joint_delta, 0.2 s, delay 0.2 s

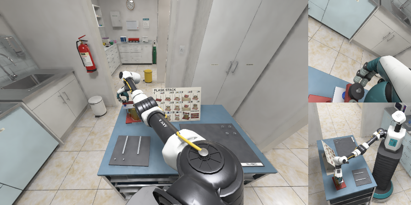R joints 66 25 36 38 -80 -49, 649 -426 1061, -1 0 -100, 87 49 -1, 32, tips 15 23 124, 24 70 125, 6 70 125, -10 40 66, -21 39 60. Torso joints 442. Base. Head -51 38. Camera 49 -72 1558, 50 -61 -62, -77 -63 0

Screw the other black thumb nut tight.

R500500500500500500479t500512497i499491498m500493499r500500499l500500499 B500500500
